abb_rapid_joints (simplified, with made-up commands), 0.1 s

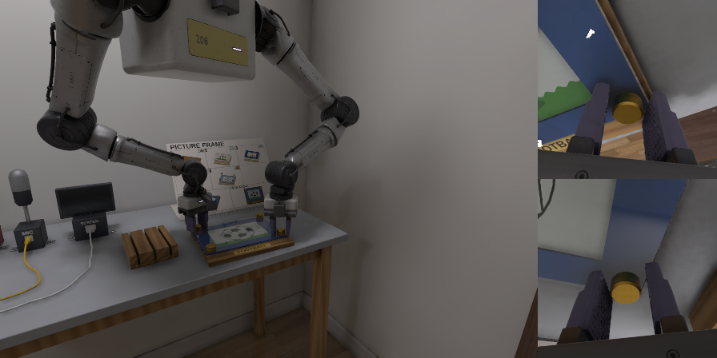R joints -47 1 -48 99 -35 -67 59, -64 24 38, -1 0 -100, -10 -99 0, 33. L joints 42 32 -121 111 24 -65 -139, 175 137 39, 0 0 -100, 92 40 0, 33. Torso joints 653. Base. Camera 567 -555 398, -51 82 -25, 85 53 0
T_ROB_R: MoveAbsJ [-47.2,1.3,-48.1,99.0,-35.3,-67.2,59.3], v10, fine, tool0;
T_ROB_R: g_MoveTo 32.9;
T_ROB_L: MoveAbsJ [41.7,32.4,-120.8,110.7,23.9,-65.2,-139.5], v10, fine, tool0;
T_ROB_L: g_MoveTo 33.0;
Set_torso [653.0];
Set_base [0.0,0.0,0.0];

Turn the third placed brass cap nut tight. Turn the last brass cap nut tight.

T_ROB_R: MoveAbsJ [-49.2,1.6,-48.9,103.1,-36.2,-69.6,58.1], v200, fine, tool0;
T_ROB_R: g_MoveTo 59.9;
T_ROB_L: MoveAbsJ [43.5,33.7,-120.6,115.0,24.9,-67.8,-139.2], v200, fine, tool0;
T_ROB_L: g_MoveTo 60.0;
